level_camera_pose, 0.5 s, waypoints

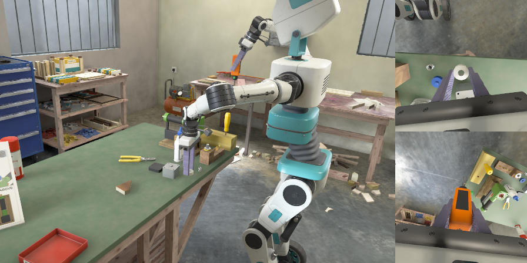R 212 262 1733, -40 91 14, -32 0 -95, 42. L -6 638 1238, 0 100 0, -34 0 -94, 41. Base. Camera 1429, 2 35 94, 100 -5 0
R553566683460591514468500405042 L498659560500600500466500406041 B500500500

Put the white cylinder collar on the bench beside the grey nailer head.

R553565683460591513468500405032 L498666559500600500467500406058
